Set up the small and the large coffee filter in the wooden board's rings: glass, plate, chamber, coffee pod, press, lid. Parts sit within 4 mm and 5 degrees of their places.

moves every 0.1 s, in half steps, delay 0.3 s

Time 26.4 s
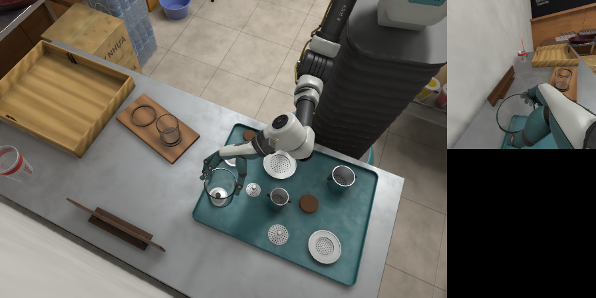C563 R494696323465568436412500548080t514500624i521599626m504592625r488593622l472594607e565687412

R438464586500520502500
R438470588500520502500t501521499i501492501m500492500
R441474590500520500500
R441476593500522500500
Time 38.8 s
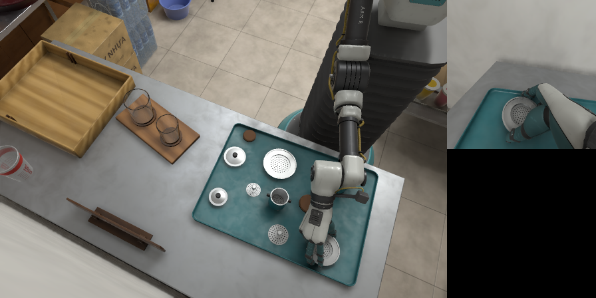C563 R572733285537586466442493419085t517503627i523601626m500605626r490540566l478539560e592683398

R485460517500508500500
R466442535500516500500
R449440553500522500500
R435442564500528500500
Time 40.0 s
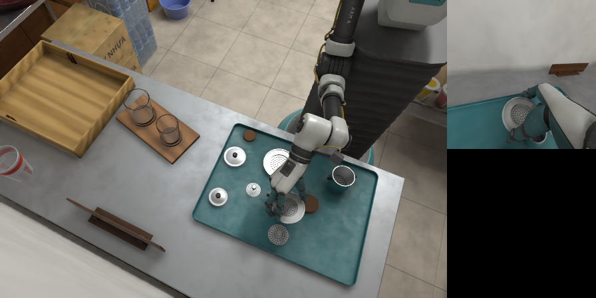C563 R542712313519586453412494453086t516502627i523601626m500605626r490540566l478539560e584696419

R421474575500536502500
R425478574500536502500
R425480574500536500500
R424480577500536500500
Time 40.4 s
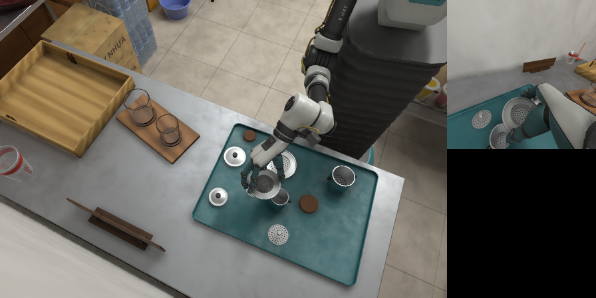C563 R523707330505586450402494479086t516502627i523601626m500605626r490540566l478539560e574698427

R422484577502536500500
R423484575502536500500
R423486575502536500500
R423488575500536502500
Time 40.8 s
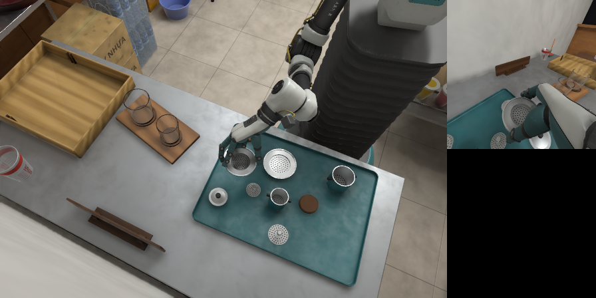C563 R509705343494586450400494501086t516502627i523601626m500605626r490540566l478539560e562696437

R423490573500536502500
R421492575500536500500
R423492575502536500500
R423494575502536500500
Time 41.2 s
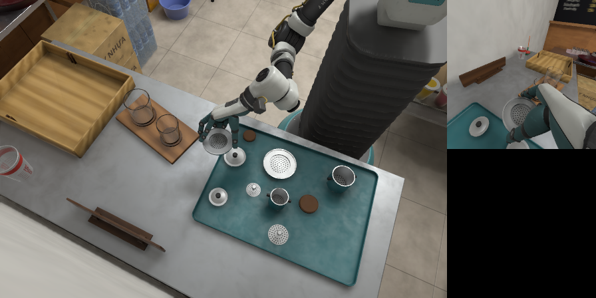C563 R490703360480586454405494530086t516502627i523601626m500605626r490540566l478539560e548690447

R424496570500536500500
R430496565500534500500
R440496557500528500500
R452498546502522500500
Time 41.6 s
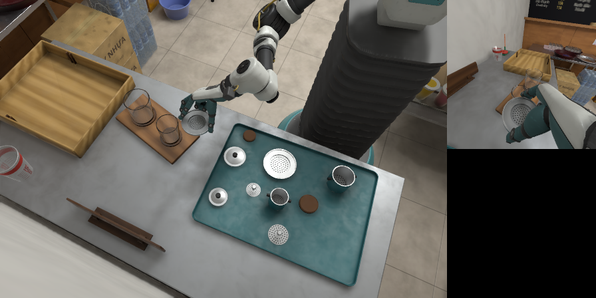C563 R475702374471587459413495550086t516502627i523602626m500605626r490540566l478539560e536680456

R464500536502518500500
R484498520
R495498507500504502500
hold
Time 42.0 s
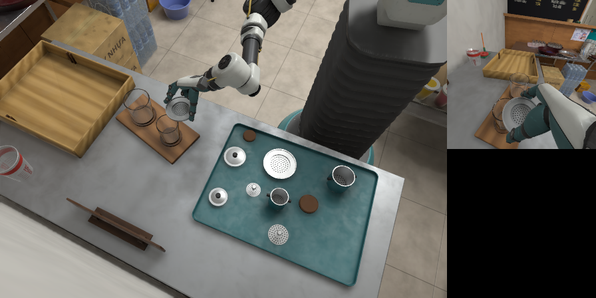C563 R464702384465587465423495564086t516502627i523602626m500605626r490540566l478539560e530673459

hold
hold
hold
hold
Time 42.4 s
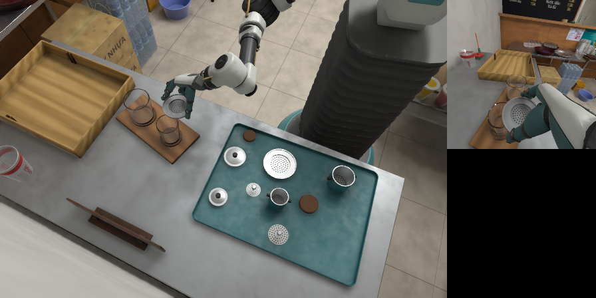C563 R463703385464587466424494565086t516502627i523602626m500605626r490540566l478539560e529673459

R504498499
hold
hold
R502496500
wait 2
R493496487
R483498475502500500500
R474500462502500502500
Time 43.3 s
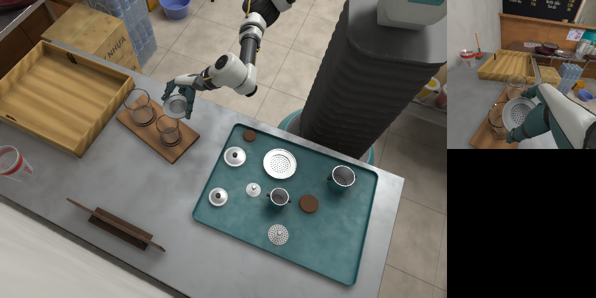C563 R463703384464587466424494565086t516502627i523602626m500605626r490540566l478539560e530674459

R469504459503500504500
R472508461503500504500
R477512468
R487516478502500502500
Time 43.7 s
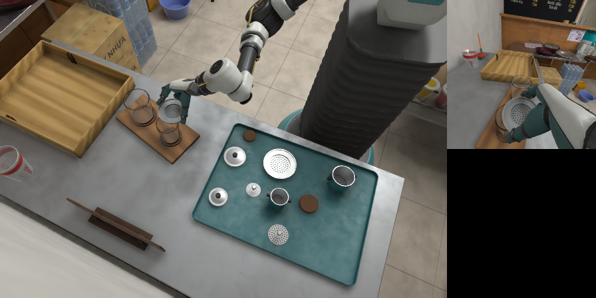C563 R458704378464587467424493565086t516502627i523602625m500605626r490540566l478539560e534678448

R494516489
R500512498
R502510502
R503510504
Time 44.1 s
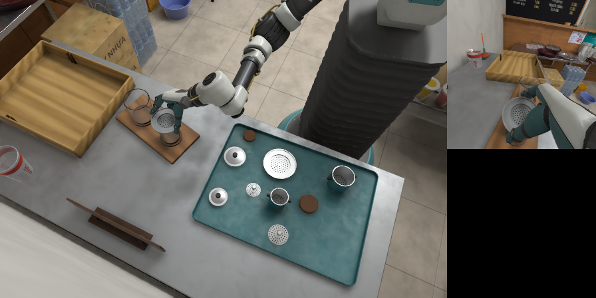C563 R454707373463587469424491565086t516502627i523602625m500605626r490540566l478539560e537680438

R502510502
hold
hold
R502498502
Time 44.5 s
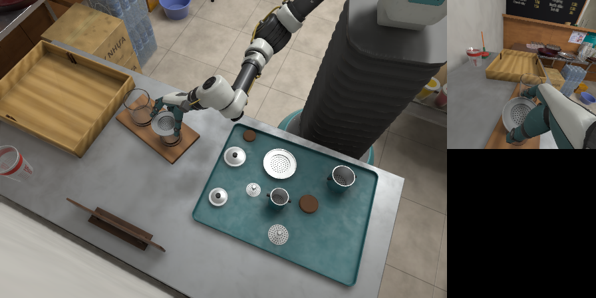C563 R454710373463587469424491565086t516502627i523602625m500605626r490540566l478539560e538681438

hold
hold
Rt499505501i500501500m500495501
Rt499500500i500501500m500500501
Rt500498500i500502500m500499500
Rm500499500
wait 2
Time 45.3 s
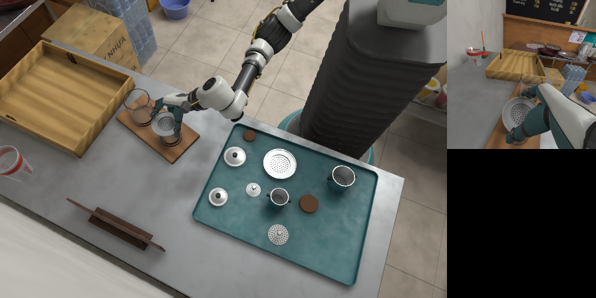C563 R454711373463587468424491565088t517501627i523603625m500606627r490540566l478539560e538681438

hold
Rm500499500
hold
R502494502t499501500
Rm500499500
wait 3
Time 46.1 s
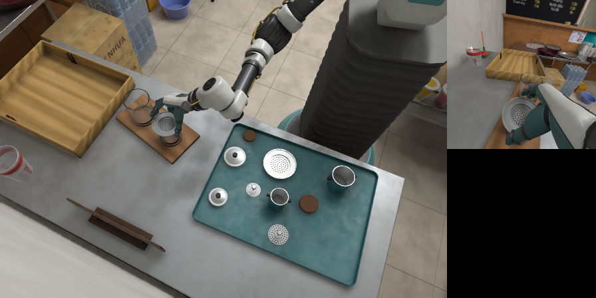C563 R454711373463587468424491565090t516500626i523604625m500605626r490540566l478539560e538681438

Rm501498500
hold
R502494502t500501500
R506476501500496500500
R511454502500492500500
R529442500500484500500t501502500m500499500
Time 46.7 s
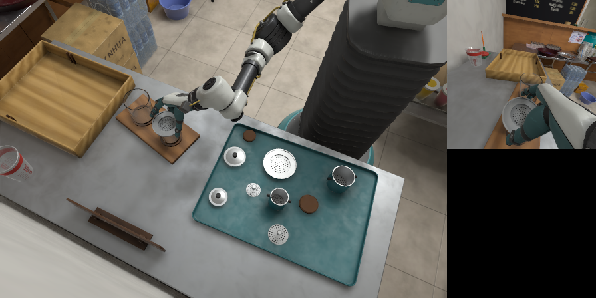C563 R454710373463587468424491565090t516499626i523604625m500604626r490540566l478539560e538681438

R553448498500472500500
R570462494500464498500
R574478491500462498500m499499501
R575490489500462498500t500502500
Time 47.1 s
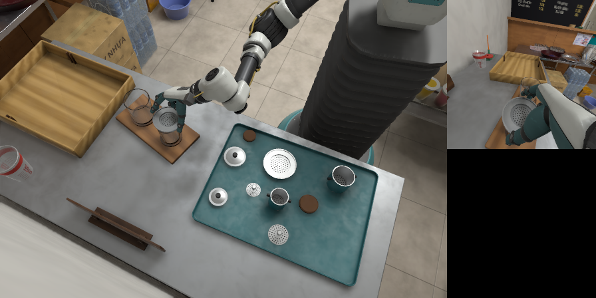C563 R460701373466587465418491556089t517500626i523604625m500605626r490540566l478539560e534678446

R577500488500462498500t500504500
R579504488499460496500
R577506487499460496500
R576508485500462498500
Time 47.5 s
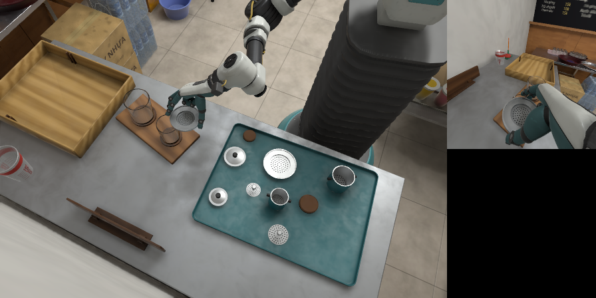C563 R475699371478587457406492532088t517501626i523604625m499605627r490540566l478539560e531675460

R576512485502462498500m501498500
R576514485502462498500
R576516485500462498500m501497500
R576518485500462498500t499502501
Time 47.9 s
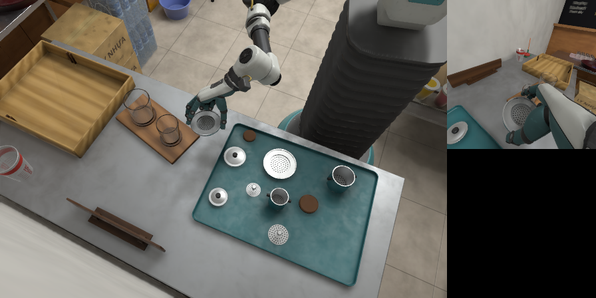C563 R493702367493588453400494502088t517502626i523604625m499606626r490540566l478539560e530672469

R576520485500462498500
R578522482502462498500
R578524482502462498500
R578526480500462500500
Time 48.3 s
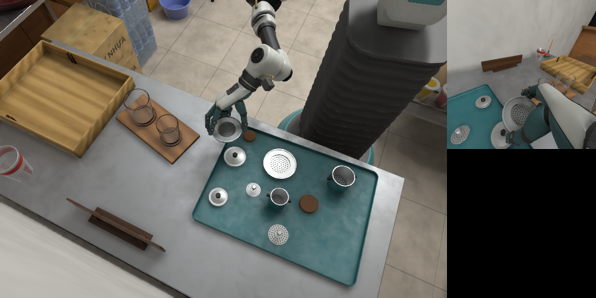C563 R507706365505588453402495479088t517501626i523604625m500605626r490540566l478539560e533674474

R578530482500462500500
R578532482502462498500
R576536483502462498500
R570540484500464500500m500497500
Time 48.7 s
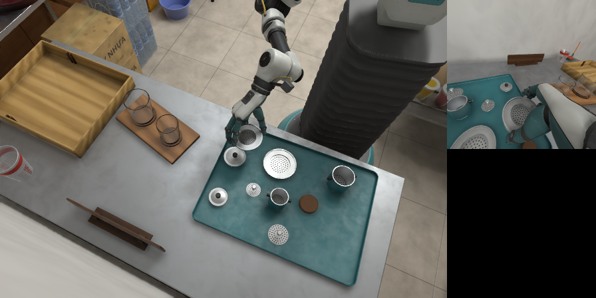C563 R523712362518588456411495454088t517501626i523604625m500605626r490540566l478539560e544684474

R562544485500470500500
R547542489502478500500
R531540492502486500500
R516526497500492500500
